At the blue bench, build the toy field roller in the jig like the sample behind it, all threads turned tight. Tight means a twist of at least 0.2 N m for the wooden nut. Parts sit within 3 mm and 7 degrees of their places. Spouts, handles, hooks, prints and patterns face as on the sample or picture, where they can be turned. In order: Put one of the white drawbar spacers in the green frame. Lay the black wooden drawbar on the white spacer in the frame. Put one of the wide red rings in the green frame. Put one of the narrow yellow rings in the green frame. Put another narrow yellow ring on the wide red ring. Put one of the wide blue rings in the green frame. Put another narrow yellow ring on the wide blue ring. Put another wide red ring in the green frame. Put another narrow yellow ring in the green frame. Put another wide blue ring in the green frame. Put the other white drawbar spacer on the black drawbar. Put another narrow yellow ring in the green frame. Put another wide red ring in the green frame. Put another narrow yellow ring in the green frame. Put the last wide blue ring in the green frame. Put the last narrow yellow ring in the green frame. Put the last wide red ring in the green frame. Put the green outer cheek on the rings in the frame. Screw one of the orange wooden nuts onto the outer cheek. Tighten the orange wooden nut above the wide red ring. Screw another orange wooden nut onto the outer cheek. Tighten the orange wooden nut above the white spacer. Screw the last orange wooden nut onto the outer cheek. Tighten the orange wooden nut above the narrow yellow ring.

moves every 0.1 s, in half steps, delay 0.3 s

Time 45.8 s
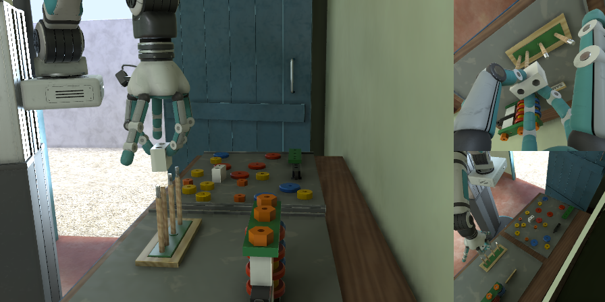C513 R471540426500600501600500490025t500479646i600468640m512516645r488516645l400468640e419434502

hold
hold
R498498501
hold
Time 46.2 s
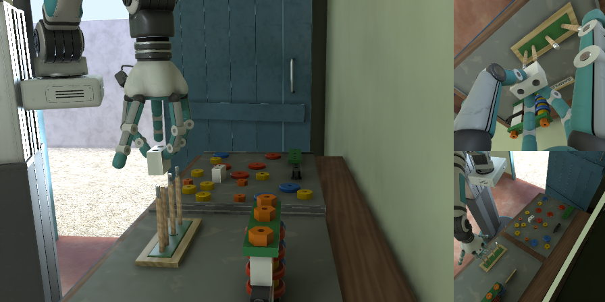C513 R471540423500600500599500488025t500479646i600468640m512516645r488516645l400468640e419436501

R497504502
R496516505
R497524507
R499524506
R498524504m501492498r499493498
R498524504
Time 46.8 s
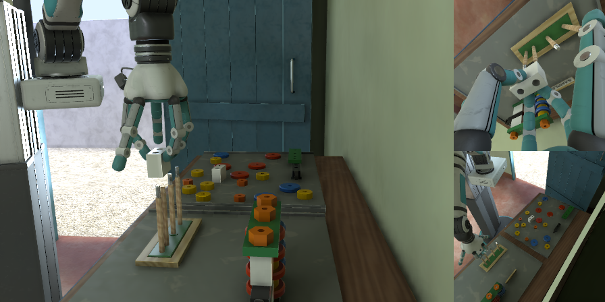C513 R471542424500600500599500488025t500479646i600468640m512516645r488516645l400468640e419437501

R498524501
R498524501
R498518501
R498508501
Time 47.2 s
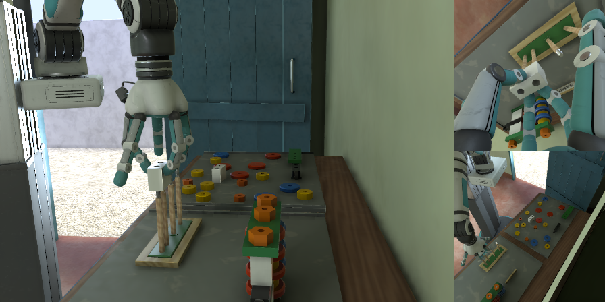C513 R471548424500600500599500488025t500479646i600468640m512516646r488516646l400468640e420439499

hold
hold
R499498503
R499494503
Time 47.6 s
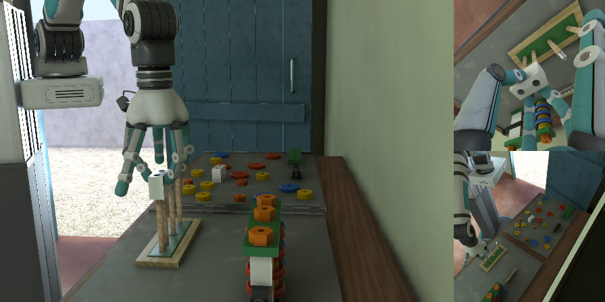C513 R471551424500600500599500488025t500479646i600468640m512516646r488516646l400468640e421440499

R498494504
R498494504500502500500
R498498504
R499502503
R499504503
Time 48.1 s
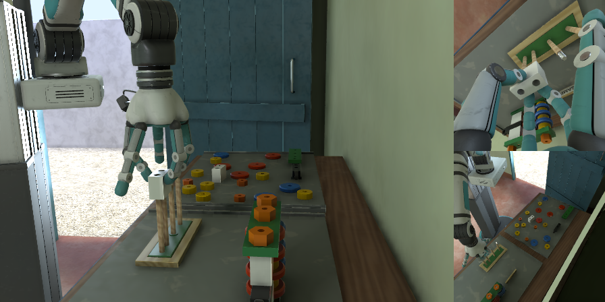C513 R471551424500600500599500488025t500479646i600468640m512516646r488516646l400468640e420440499

R498504501
hold
hold
hold
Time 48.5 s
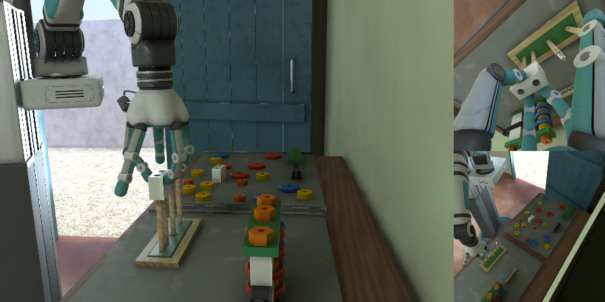C513 R471551425500600500599500487025t500479646i600468640m512516646r488516646l400468640e421440499

hold
R499498503
R499498506
hold
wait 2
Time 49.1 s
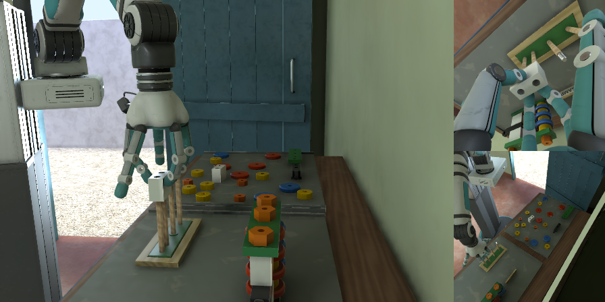C513 R471552425500600500599500487025t500479646i600468640m512516646r488516646l400468640e421440499

R497510502
R498524504
R499538503
R498548501
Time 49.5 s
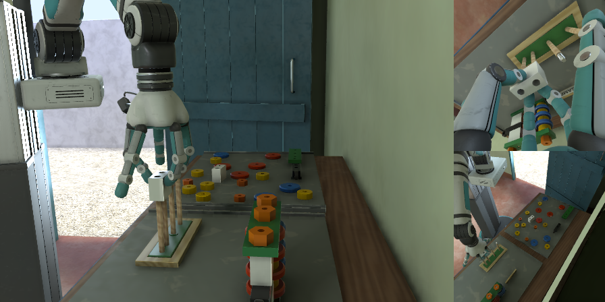C513 R471552425500600500599500487025t500479646i600468640m512516646r488516646l400468640e421440499

R498554501
R499552503
R499550503
R498548501
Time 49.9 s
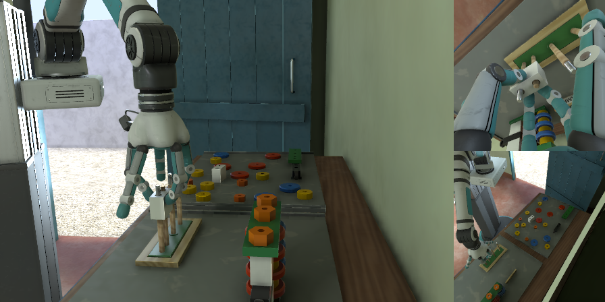C513 R471563425500600501599500487025t500479646i600468640m512516646r488516646l400468640e422446496

R498538501
R499526503
R499512503
R498502501
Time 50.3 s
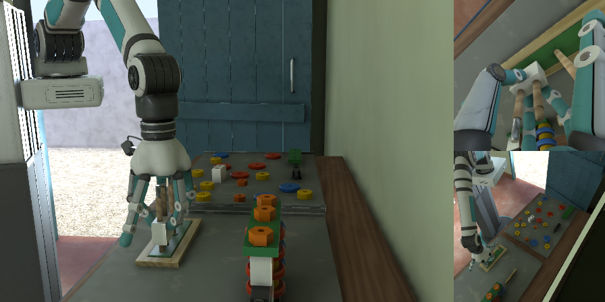C513 R471574425500600500599500487025t500479646i600468640m512516646r488516646l400468640e424452494

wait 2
Rt500508496m500494498r500495498
R498500501t500503499m500498499r500498499
Rt500499500m500501500r499500500
R499494503m501501500r499501500
R499478503t500499500
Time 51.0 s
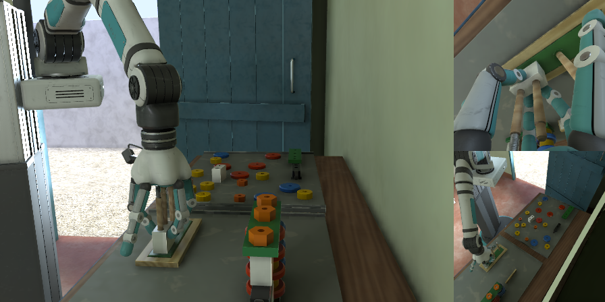C513 R471576425500600500599500487025t500479646i600468640m512516646r488516646l400468640e424453493

R498456501m501501500r499501500
R498426501t500497500m502502500r498502500
R498406504t500493499i504499497m505506500r496506500l496499497
R504398510t500492500i507498495m505507500r495507500l493498495
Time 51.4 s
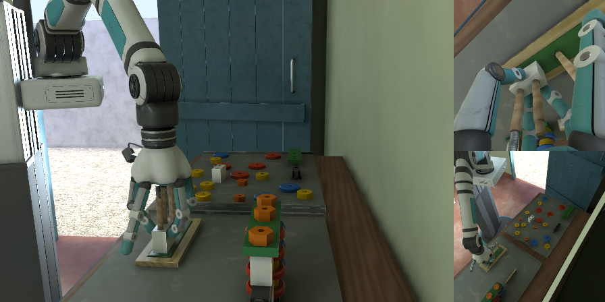C513 R471573425500600500599500487029t500477646i600468640m513518646r487518646l400468640e424450494

R512406523i507498495l493498495
R530438552i507498494r498504501l493498494
R548474579i505498495l495498495
R555496591i506498494m501501500l494498494
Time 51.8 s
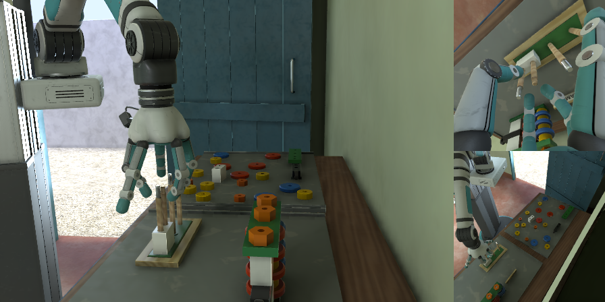C513 R471556426500600500599500487040t500471646i603467638m517522646r484522646l397467638e421441499

R556502592i507497493l493497493
R555506591
R555512591i507498494l493498494
R555514591i504499496l496499496
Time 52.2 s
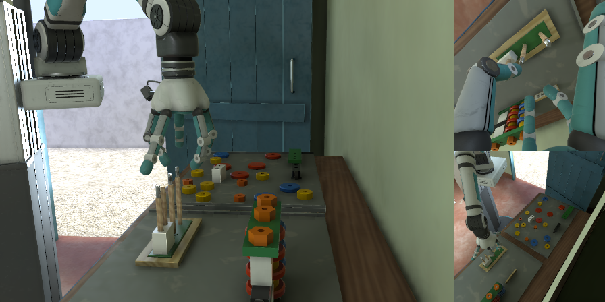C513 R481548441500600500599500487047t500468646i607465635m519525646r482526647l393465635e424433508

R554516589i504499496l497499497
R552518590
R552520590
R552520590
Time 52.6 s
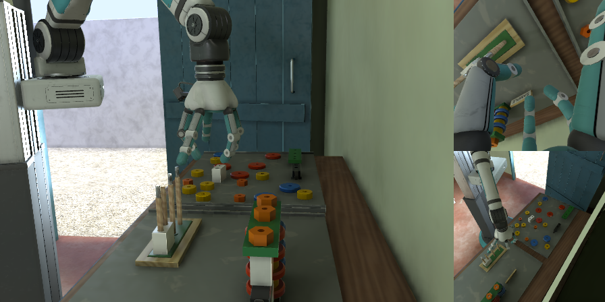C513 R495551463499600500599501487048t500468646i611464631m519526646r482526647l388463630e432430518

R554520589
R554520589
R553520587
R551520588
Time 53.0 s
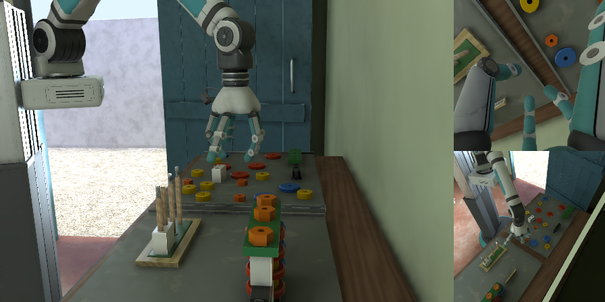C513 R507556483499600500599501487048t500468646i610464631m519526646r482526647l387463629e439432526

R554518589
R554520589
R554520589
R551520588
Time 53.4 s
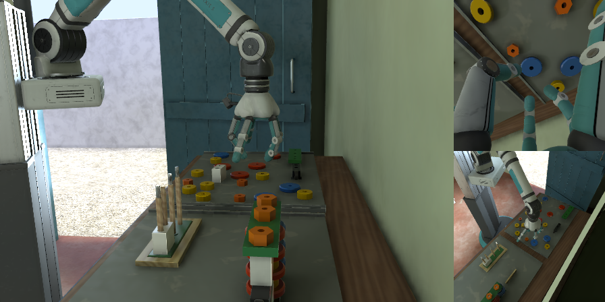C513 R520561503499600500599501487048t500468646i610464631m519526646r482526647l387463629e446436535

R551520588
R554520589
R554520589
R552520586
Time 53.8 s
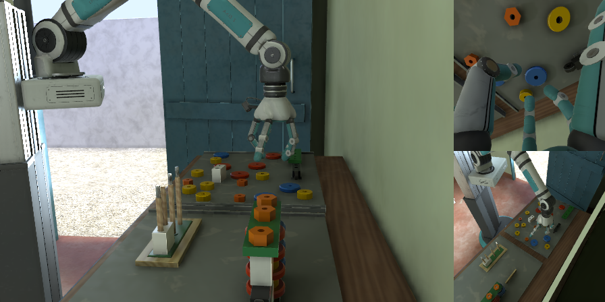C513 R530565520499600500599501487048t500468646i610464631m519526646r482526647l387463629e452441542

R547522577
R533524555
R518524531
R506514513
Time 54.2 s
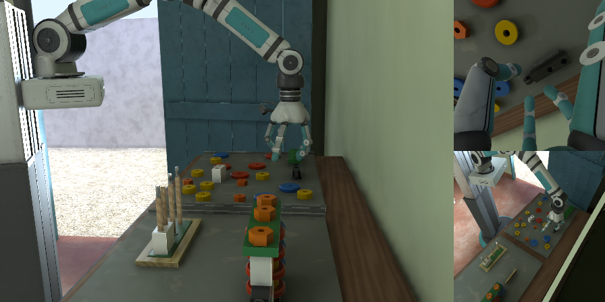C513 R543570540499600500599501487048t500468646i610464631m519526646r482526647l387463629e459451551

hold
hold
hold
hold
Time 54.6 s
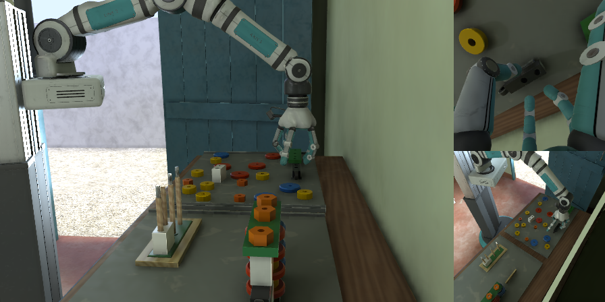C513 R548575548499600500599501487048t500468646i610464631m519526646r482526647l387463629e462458555

hold
R498498497
hold
hold
hold
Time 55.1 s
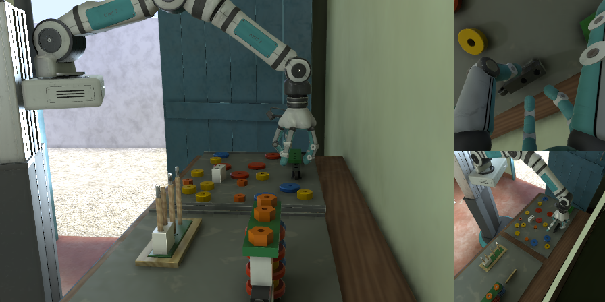C513 R548575548500600500599500487048t500468646i610464631m519526646r482526647l387463629e462458555

R497514499t500503500i502499498m498498500r502497500
R496530498500502500500t500506500m496495500r504494500
R496530498t500509501m494493501r506491500
R499522498t500511500m494491500r507490499
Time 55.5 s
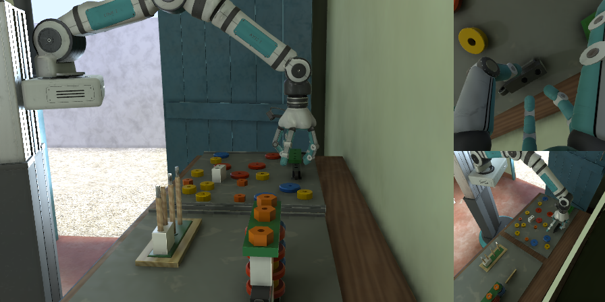C513 R548576548500600500599500487048t500468646i610464631m519526646r482526647l387463629e462458555

Rm494491500r503495500
R497502499m497495500r503495500
Rt500501499m499499499r501499499
Rt500506497i501500499m498497497r503495497l503501502
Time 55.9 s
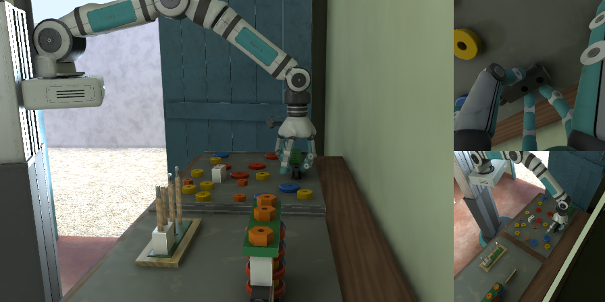C513 R548582548499600500599501486027t500479647i611464631m513518647r488517647l387463629e463462554

R498498501t500511494i498501502m495493495r505492495l506502505
R498494501t500513493i495502505m494492495r506491494l506502505
R497476499i493502505l506502505
R492458491i493502505m497492496r504491495l506502505
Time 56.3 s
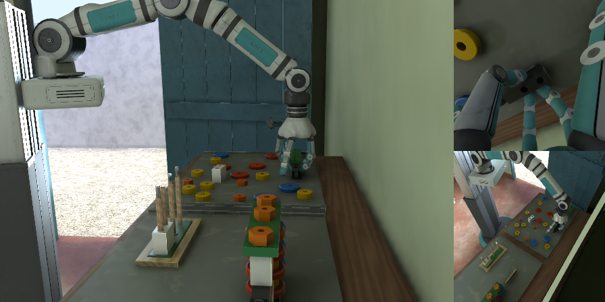C513 R548582548500600500599500486022t500481646i610464632m511515646r489515646l389464630e463462554

R478448465t500512494i494502505m499492497r502491496l506502505
R459448439i494502504r501490496l506502504
R449456419i494502504m500491496l506502504
R443468410r500490496l506502504
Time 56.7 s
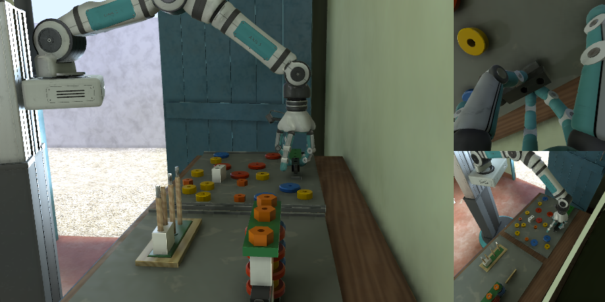C513 R547576546500600500599500486019t500482646i602467638m508515645r492515645l396466636e462459554

R442474409i496501502l507502504
R440474410t500513493m501492497l507502504
R440474410i497501502l505502503
R442472409i497501502m501491497r500490496l504502502
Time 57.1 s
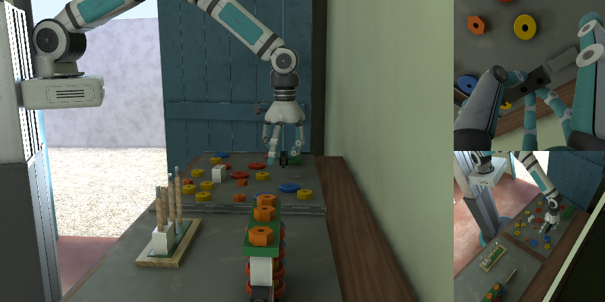C513 R535568528500600500599500486019t500481646i597468642m508514645r492514645l403468641e456446546

R442472409
R440472410i499501500m502491497r499490496l502501501
R440474410
R440474410
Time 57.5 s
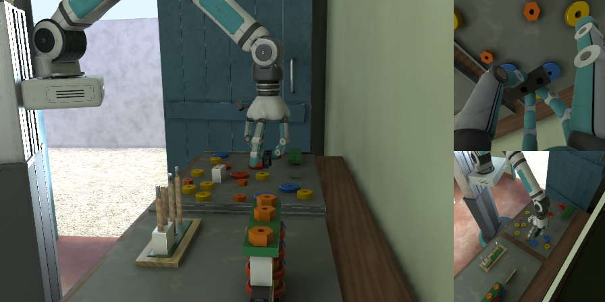C513 R523562507500600500599500486019t500481646i593470644m509514645r492514645l409471645e448438537

R442472412i498501501r498489497
R442472412
R440474410
R440472410
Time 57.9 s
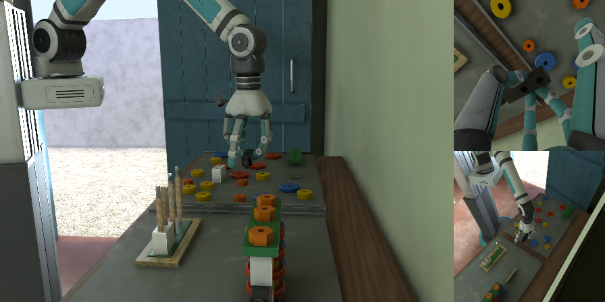C513 R508556484500600501599500486019t500481646i592470644m509514645r491514645l411471645e438432526

R442474412i499500500m503491497r498489496
R442476412
R440478410
R439482408
